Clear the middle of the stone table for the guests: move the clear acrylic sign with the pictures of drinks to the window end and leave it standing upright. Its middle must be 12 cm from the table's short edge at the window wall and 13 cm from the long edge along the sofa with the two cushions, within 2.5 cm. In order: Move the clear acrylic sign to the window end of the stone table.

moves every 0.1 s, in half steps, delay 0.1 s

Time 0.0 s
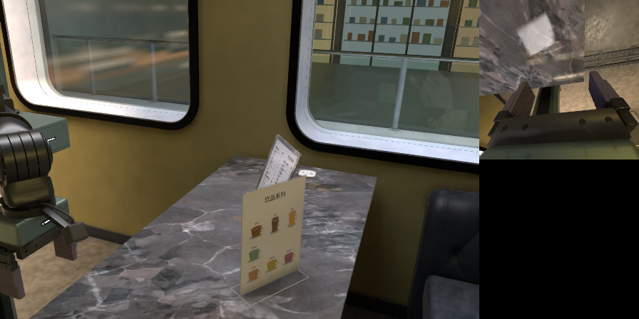C520 R426599386500600500463500407094e410551405

hold
R511500504497498497500
R528500508492494494500
R551498516488488489500
R572496522484484485500
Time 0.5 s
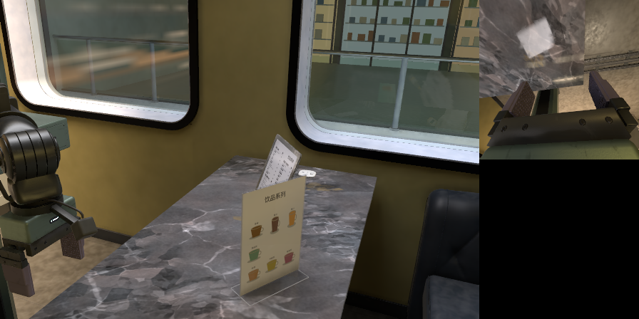C520 R432599388505600495467497406094e413551409

R587494530483482480500
R597492538485480476500
R599490547486480475500
R597488553487480476500
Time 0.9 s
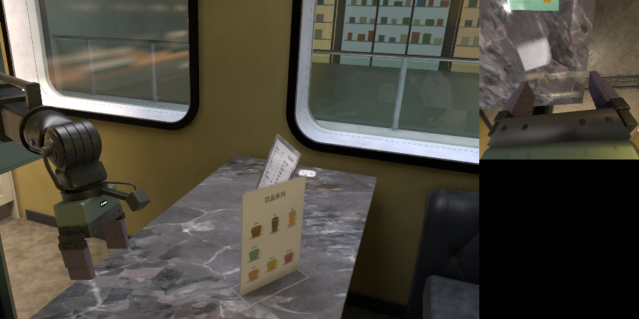C520 R455597398524596484482489402094e423551420

R594488562490480479500
R590490567494478481500
R587490573500478484500
R581492578502478487500
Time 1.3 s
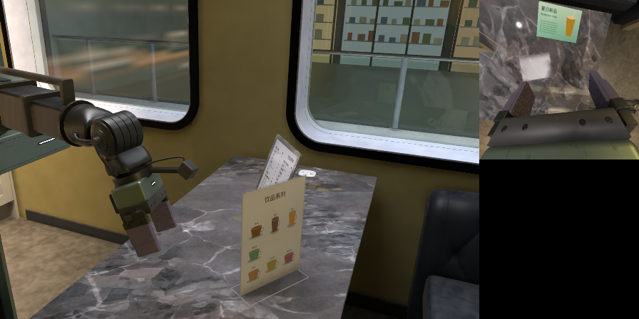C520 R472595411537592486494487401094e433551432

R575494583502478490500
R571498587503478495500
R568500590506476498500
R566500591506476498500
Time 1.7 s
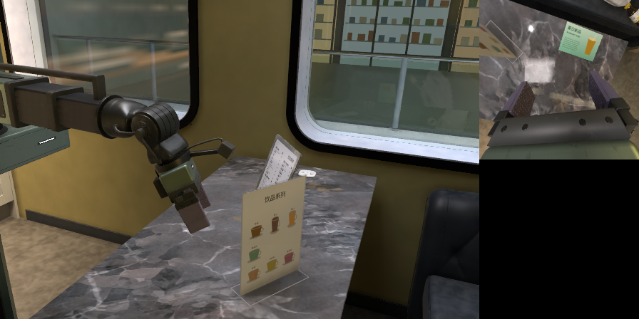C520 R488595430542591494510489401094e445551444

R563500591506476498500
R562500592504478499500
R560500593506476500500
R560500596506476500500
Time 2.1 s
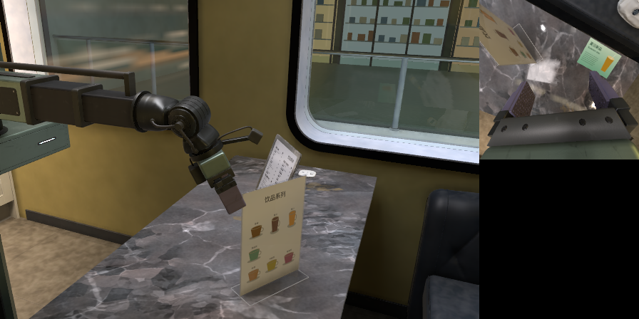C520 R503595453542590506530493405094e457551456

R559498595506476500500
R559498595506476500500
R559500595507476502500
R557500596507476502500
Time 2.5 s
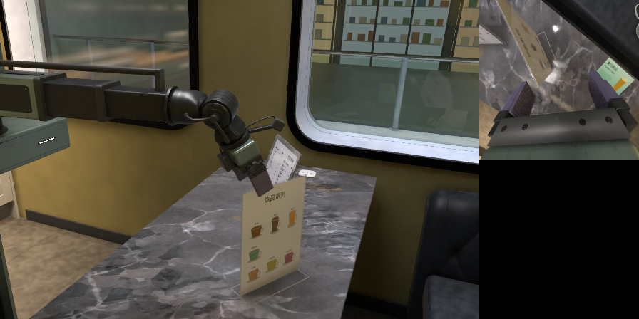C520 R514595472540590516544496410094e470551469

R551500589506476500500
R543500577504480502500
R533500559504484502500
R521500540503488500500
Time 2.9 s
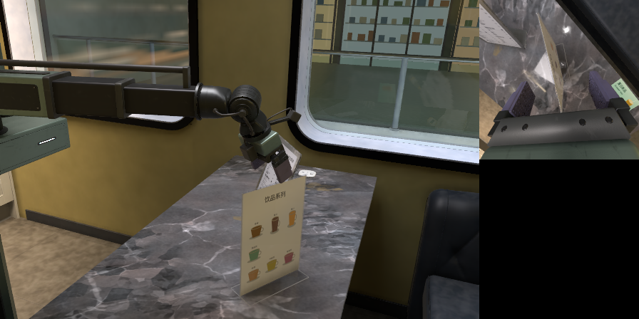C520 R523595489535590524557499418094e481551480

R511498522
R505500509
R501500502
hold
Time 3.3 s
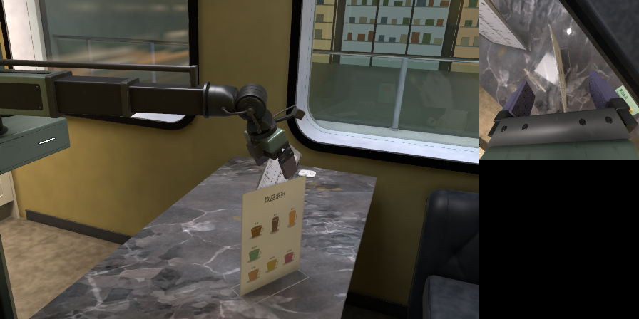C520 R525595492535590526559500419094e483551482

hold
R500506500
R500518500e502518499
R500534500e502532499
R500548500e506542500
R500556500e507544502
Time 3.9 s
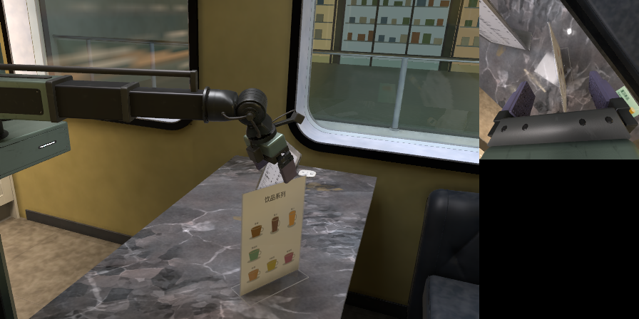C520 R525600492535590525559500419094e483557482

R500558500e507544502
R500554500e504542499
R500550500e502542499
R502542499e497542497
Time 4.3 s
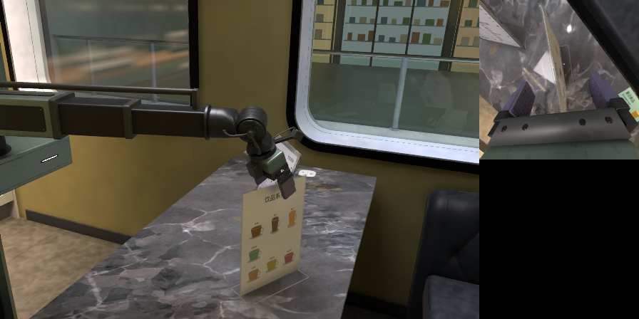C520 R525611492534591525559500419094e483567482

R502524499502500499500e499526496
hold
hold
hold
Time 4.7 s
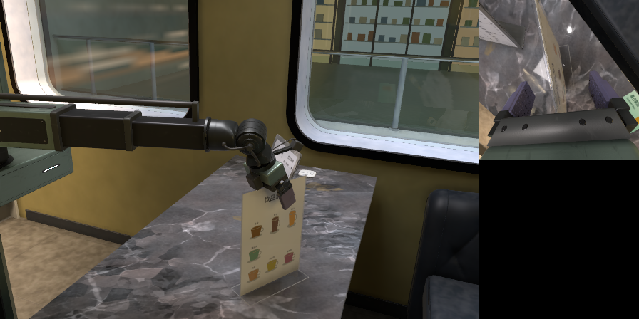C520 R525615492535590526559500419094e483571482

hold
R498500501500500500460
R498500501500500500460
R500500500500500500460
hold
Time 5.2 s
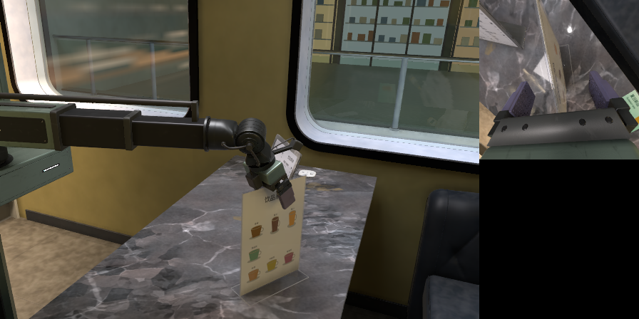C520 R525614492535590526559500419094e483570482

hold
R500500500500500500460
R500500500500500500460
R500500500500500500460
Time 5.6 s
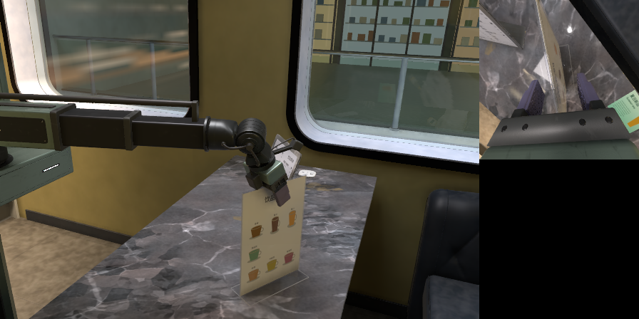C520 R525614492535590526559500419044e483570482

R500500500500500500463
hold
hold
hold
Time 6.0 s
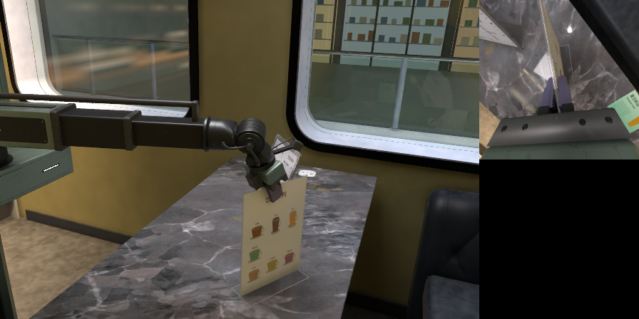C520 R525615492535590526559500420005e483571482

hold
hold
R500498500
R500486500e500488500
R499470498e499470498
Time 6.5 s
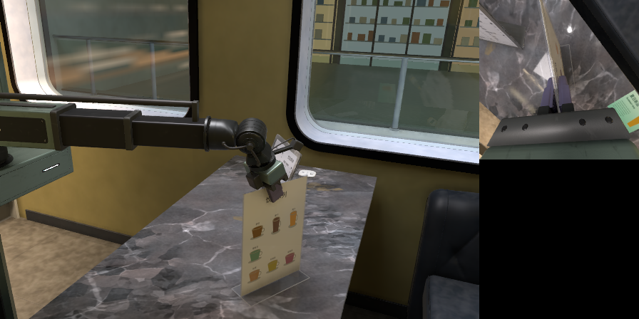C520 R525614492534590525559500420005e483569482

R499456498e497460497
R497450500e496456498
R498454501e499456498
R500468500e501470502
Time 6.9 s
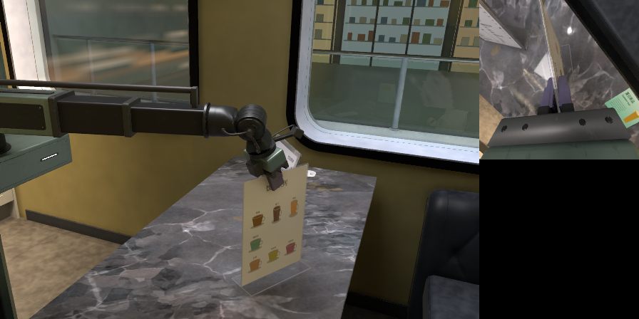C520 R525604492535590526559500420005e483560482

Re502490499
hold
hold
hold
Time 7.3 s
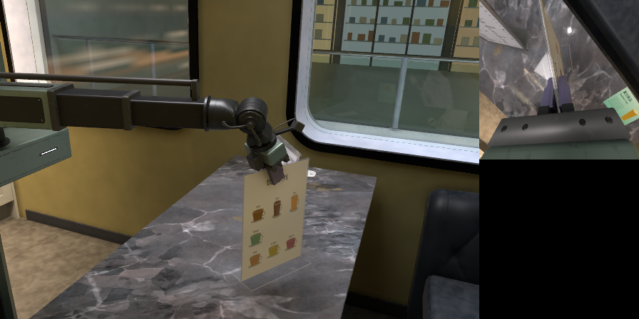C520 R525602492535590526559500420005e483558482

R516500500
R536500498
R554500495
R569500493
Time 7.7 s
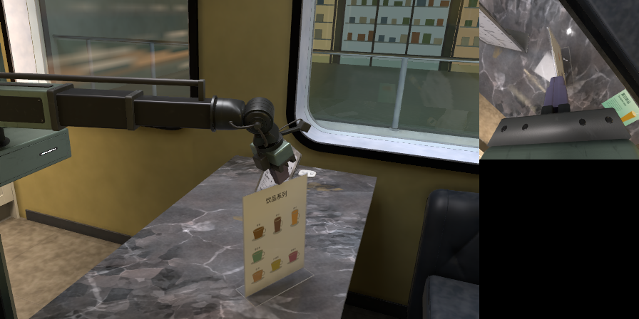C520 R534602491534590526559500420000e490558482

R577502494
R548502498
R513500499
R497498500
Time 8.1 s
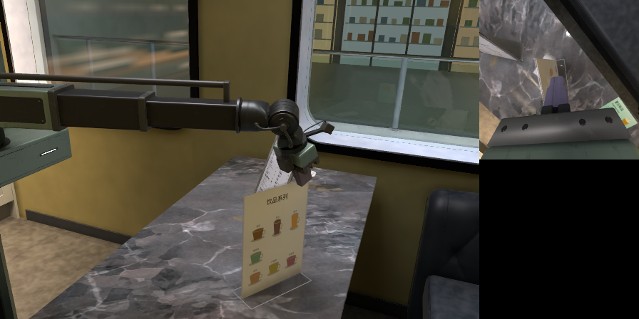C520 R542603491534590526559500420000e501559481

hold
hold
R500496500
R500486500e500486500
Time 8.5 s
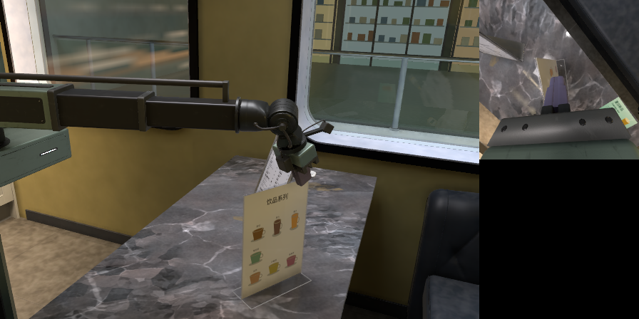C520 R542602491535590526559500420000e501558481

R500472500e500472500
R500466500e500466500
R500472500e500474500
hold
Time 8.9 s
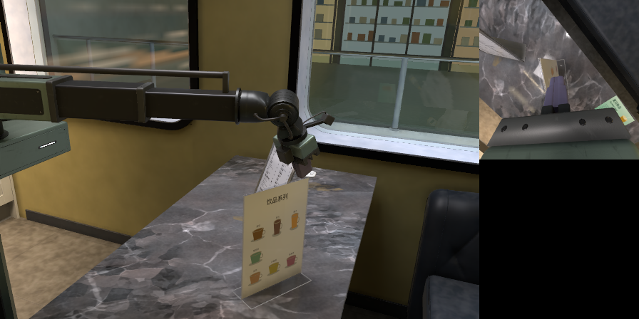C520 R542596491535590526559500420000e501552481

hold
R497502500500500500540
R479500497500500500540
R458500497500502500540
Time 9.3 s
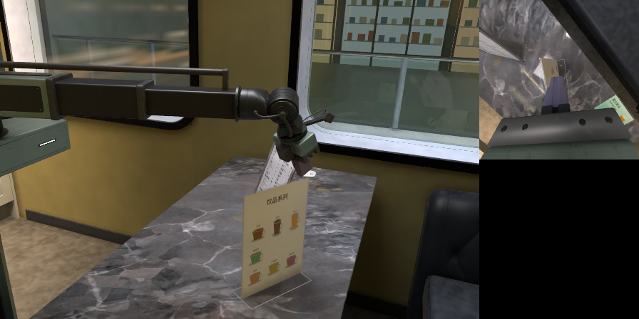C520 R539596490535590526559500419000e499552481

R439500494500502500540
R432500493500502500540
R442500495500502500540
R460500497500500500540
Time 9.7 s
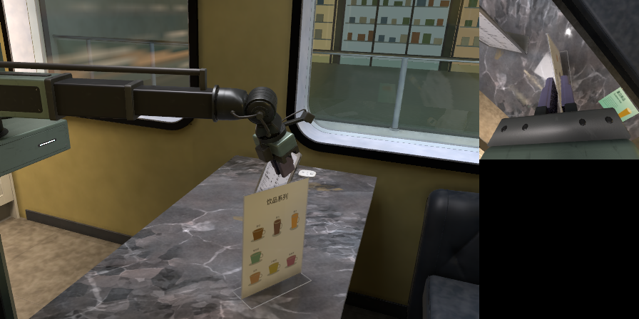C520 R526596489535590525558500418032e485552480

R483502499498500501540
R497502500500500503540
R500500500501500502540
hold
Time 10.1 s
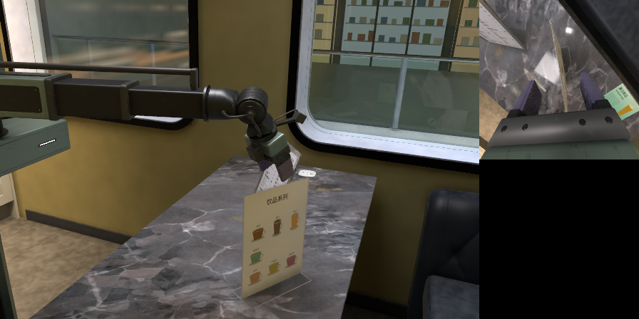C520 R525596489535590525558500418083e483552480

hold
hold
hold
R500504500
R500516500e498516501
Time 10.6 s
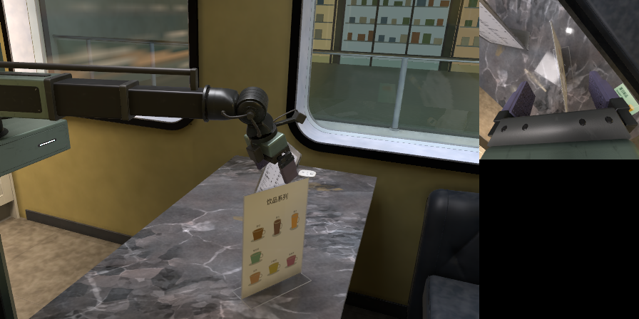C520 R525596489535590525558500418094e483552480

R501534502e500532503
R501548502e503542503
R500556500e503544503
R500554500e503544503
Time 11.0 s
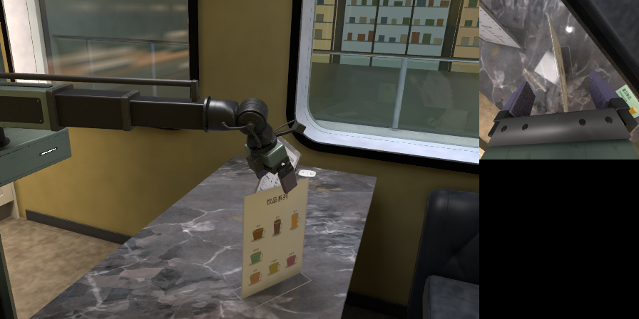C520 R525605489534591525558500418094e484561480

R500554500e501542502
R500548500e497542500
R500532500e495536497
R499514498
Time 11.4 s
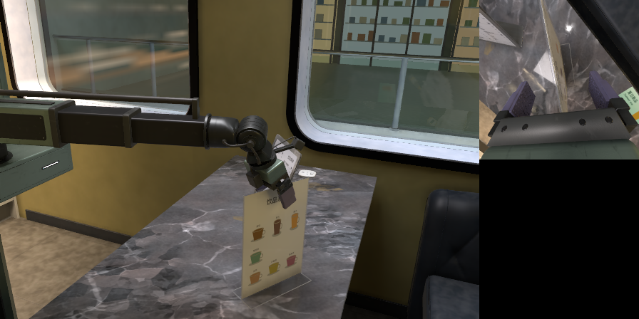C520 R525615489535590525558500418094e483570480

hold
R500498500
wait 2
R500500500500500500460
R500500500500500500460
R500500500500500500460
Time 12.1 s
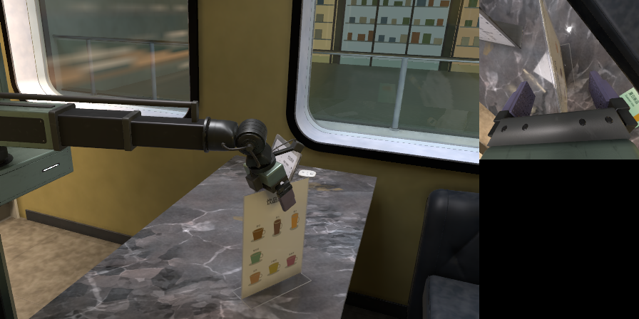C520 R525614489535590525558500418094e483570480

hold
R500500500500500500460
R500500500500500500460
R500500500500500500460
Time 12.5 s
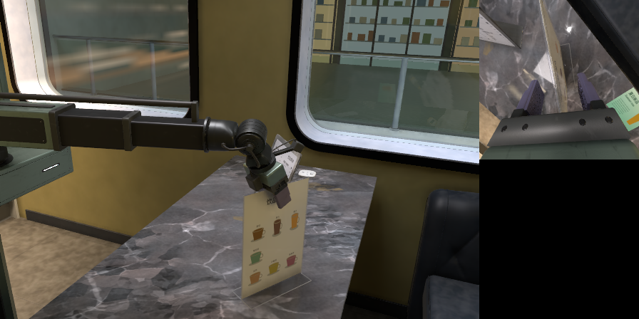C520 R525614489535590525558500418038e483570480

R500500500500500500462
hold
hold
hold
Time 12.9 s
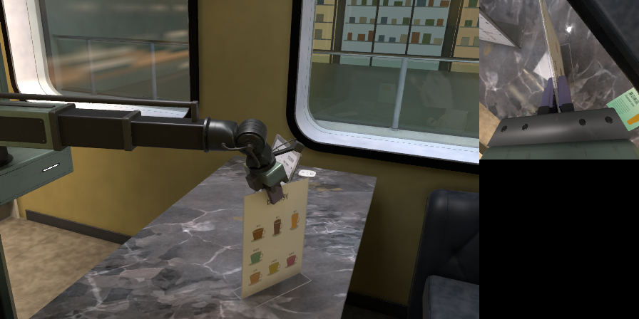C520 R525614489535590525558500419005e483570480

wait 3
R500498500
R500486500e500486500
R500468500e498470501
R498454501e497458500
R497450500e496456498
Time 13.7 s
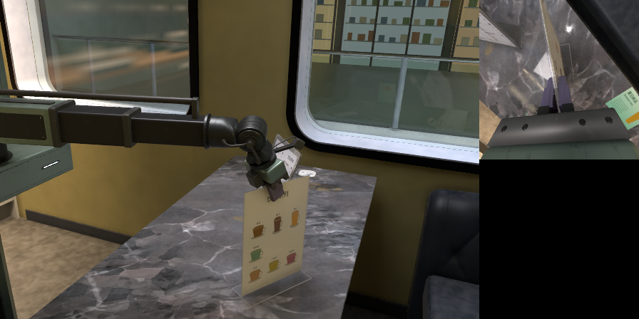C520 R525610489534591525558500418005e483564480

R499456498e497458500
R500470500e500472500
Re500492500
R500500500
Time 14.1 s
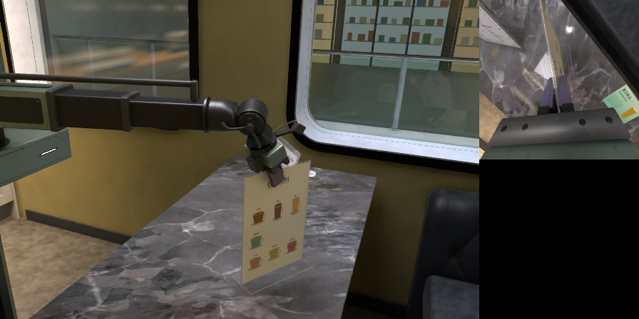C520 R525602489534591525558500418005e483558480

hold
hold
R516500500
R535500501
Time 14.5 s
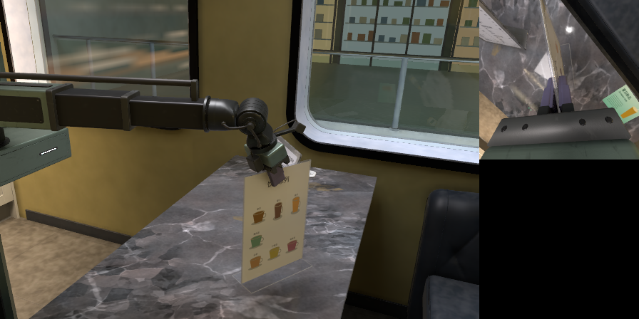C520 R526602489534591525558500418005e485558480

R555500500
R568498499
R578498498
R585500497
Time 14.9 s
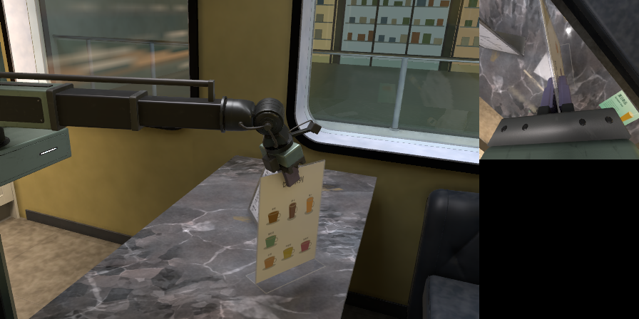C520 R538602489534591525558501419005e499558480

R587500496
R585498497500498497500
R574498499
R560500498
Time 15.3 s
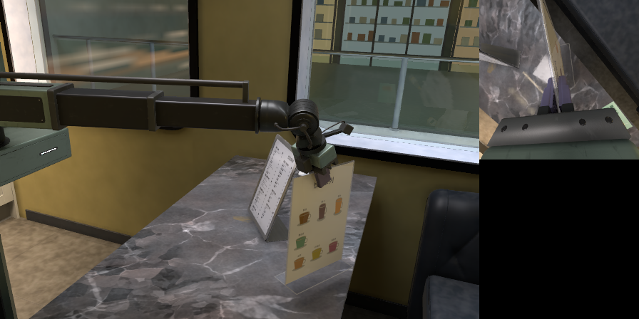C520 R558602489535590525559500419005e518558479

R544500499
R530498498
R513498499
hold
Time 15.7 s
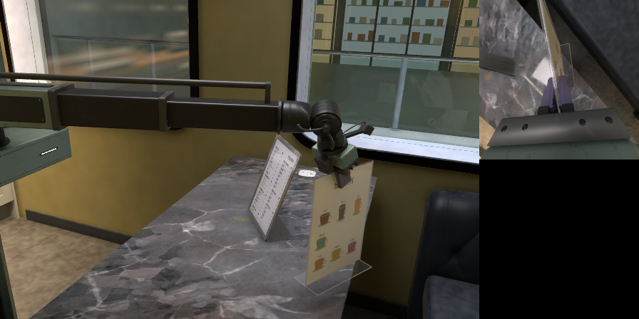C520 R567602488535590525559500419005e525558479

hold
R500500500 B500503500
B500512500
B500524500
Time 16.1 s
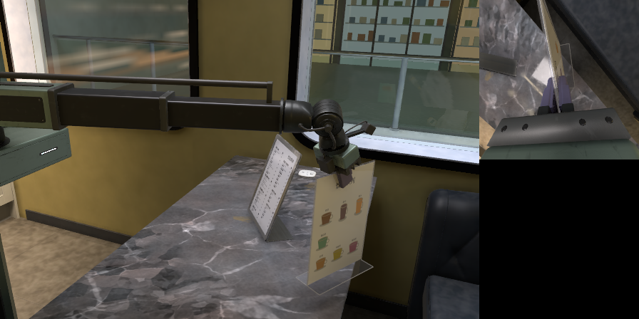C520 R567602489535590525559500419005e526558481

B500537500
B500547500
B500554500
B501560501
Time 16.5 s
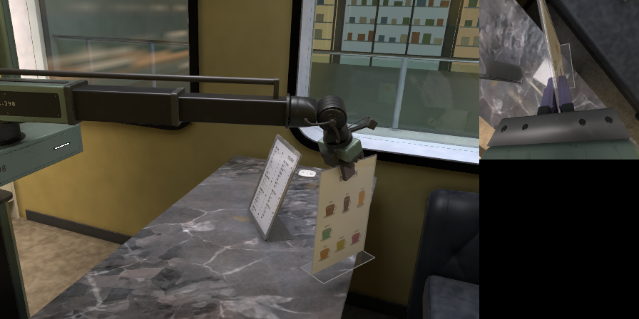C520 R573602505535590525559500419005e533558499

B501562501
B500562500
B500559500
B500553500
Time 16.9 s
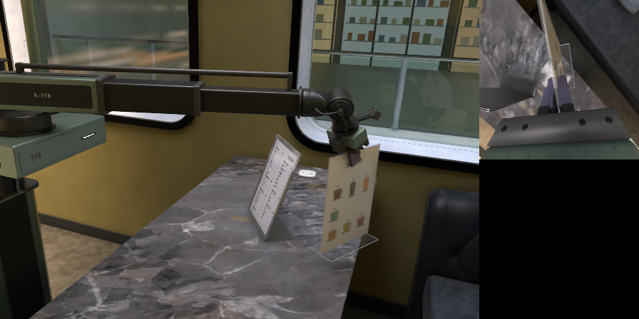C520 R584602531535590525559500419005e543558525

B500545500
B501536500
B501524500
B500511500
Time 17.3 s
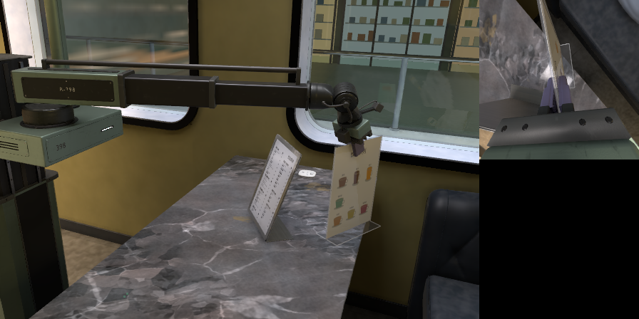C520 R591602549535590525559500419005e550558540

B499505501
B500511502
B501524504
B500536506
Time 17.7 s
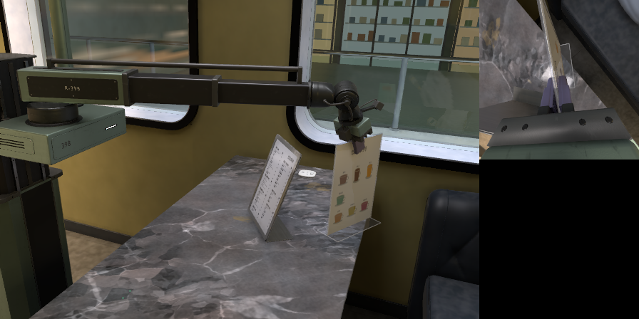C520 R593602554535590526559500419005e552558546

B500546507
B501553508
B502558509
B502562510
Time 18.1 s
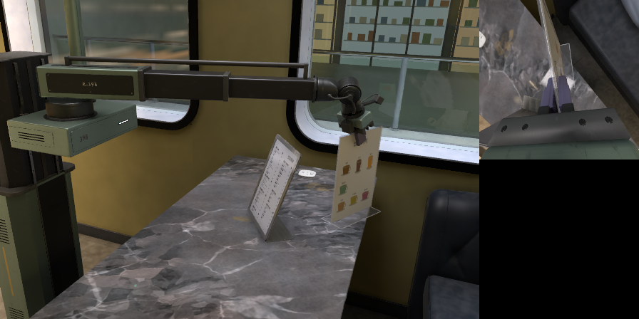C520 R601602579534590526561500421005e561558572

B502564511
B503564511
B503562510
B503558509
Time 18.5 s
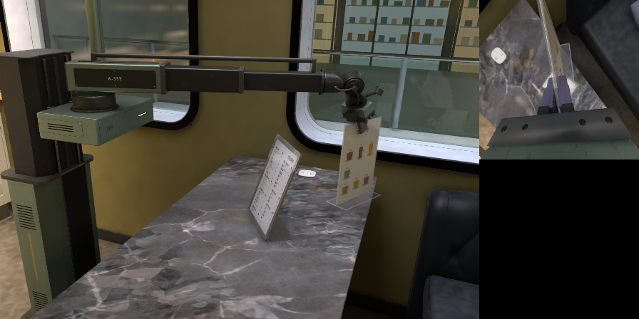C520 R613602618533590527564500423005e572558606

B504551508
B504543507
B503533506
B502523504
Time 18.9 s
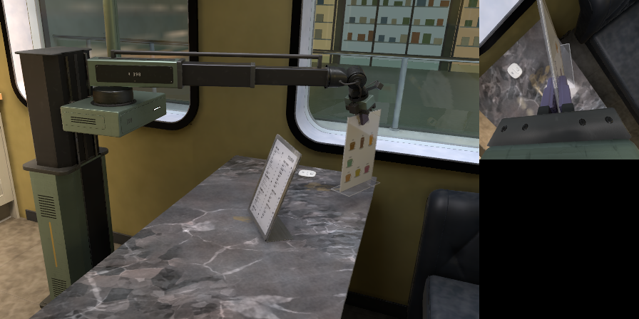C520 R620602640532590528565500424005e579558628

B501512502
hold
hold
hold
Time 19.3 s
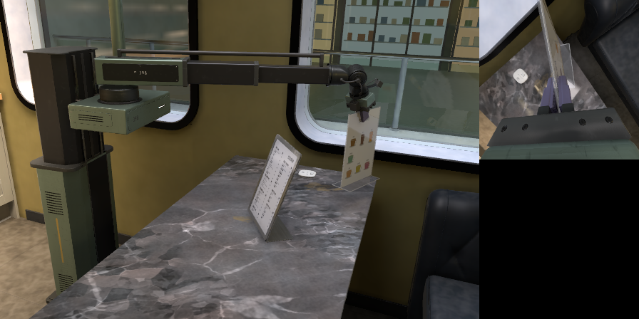C520 R621602645532590528566500425005e581558632

hold
hold
hold
R495498518500506500500
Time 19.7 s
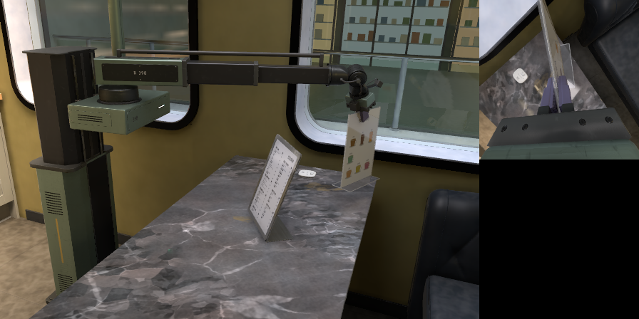C520 R621602645532590528566500425005e581558632

R492498539500512500500
R489498560500518500500
R486498573502524499500
R485498577502524499500
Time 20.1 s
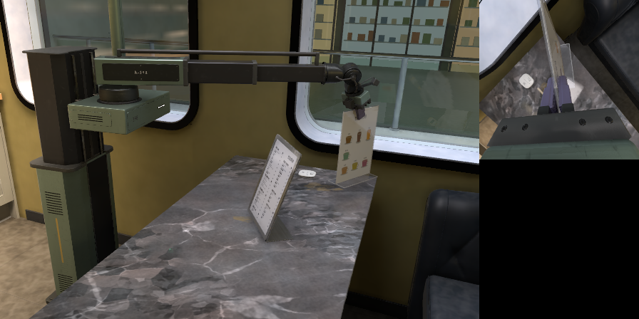C520 R619602657536590523555500416005e576558645

R485498571500522500500
R489500557501520502500
R491500548503516500500
R492498533502510499500
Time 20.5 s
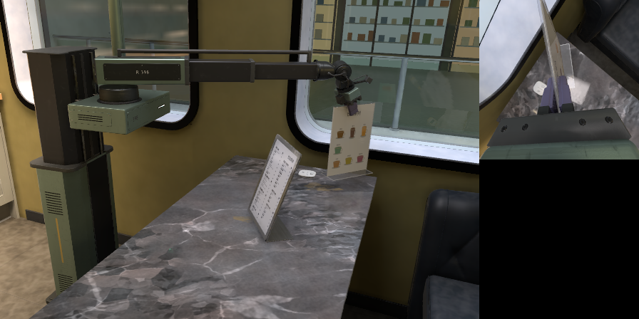C520 R616602671539590518541501409005e573558659

R494500521500506500500
R498500510500504500500
hold
hold
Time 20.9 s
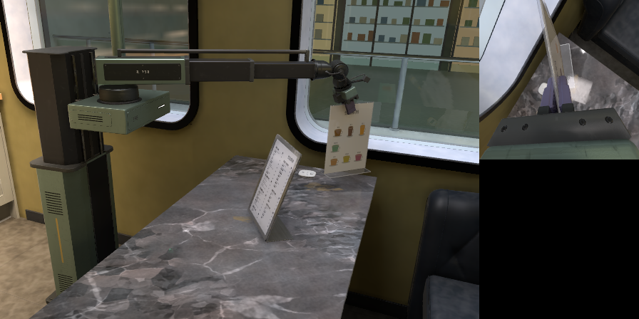C520 R616602674540590516538500407005e572558662

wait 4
R499500498
hold
hold
hold
R498504501e498506501
R498518501e498520501
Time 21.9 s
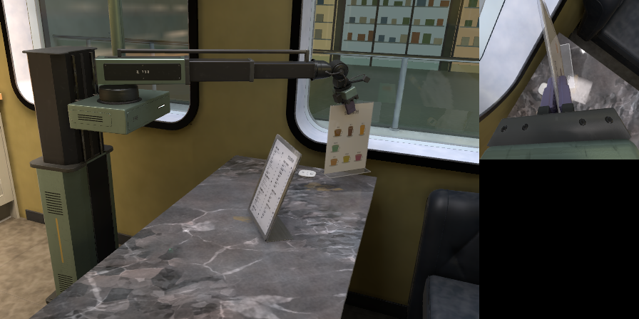C520 R616602674540590517538500407005e572558662

R500534500e500534500
R500546500e501542502
R499548498e501544502
R499540498e497542500
